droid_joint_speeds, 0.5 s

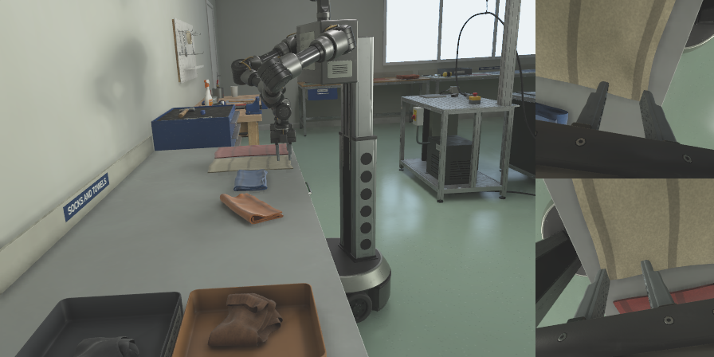R joints 74 -9 -121 112 -68 -26 135, 274 -1 869, 1 2 -100, 97 -24 0, 40. L joints 74 27 -120 124 -64 -32 78, 320 197 869, -1 -3 -100, -97 24 0, 40. Torso joints 869. Base. Camera 808 2064 1321, -21 -94 -27, -97 23 -5

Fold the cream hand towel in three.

[-0.07, -0.02, -0.04, -0.12, 0.03, 0.00, -0.09, 0.64, -0.08, -0.03, -0.02, -0.08, 0.01, -0.05, -0.03, 0.64, 0.000, 0.000, 0.000, 0.000]
